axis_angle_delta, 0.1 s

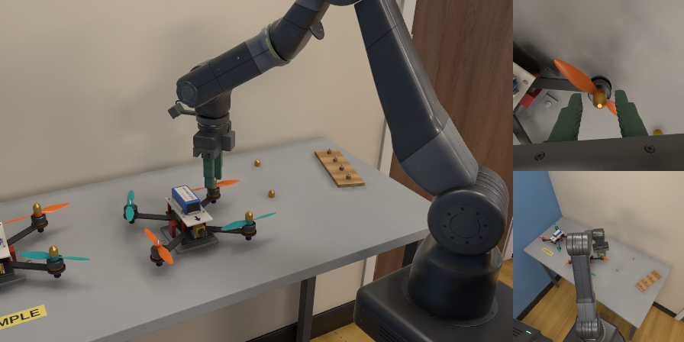R 539 215 77, 0 0 -100, 64 -77 0, 36. Camera -379 734 624, 74 -51 -45, -56 -83 3

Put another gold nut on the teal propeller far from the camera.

position: 0.1 0.0 0.4; rotation: 0.60 0.74 0.30 0.1
